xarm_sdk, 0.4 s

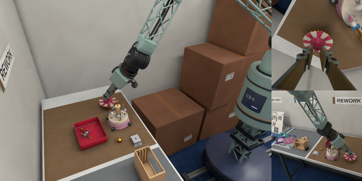R 924 -355 77, 35 -48 -80, 81 58 0, 22. Camera 1135 501 668, -35 -76 -54, -91 42 0
arm.set_servo_cartesian([924.2, -354.5, 77.3, 179.7, 36.4, 125.6])
arm.set_gripper_position(107)

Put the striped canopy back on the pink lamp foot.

arm.set_servo_cartesian([922.7, -337.4, 168.8, 180.1, 35.6, 128.8])
arm.set_gripper_position(53)
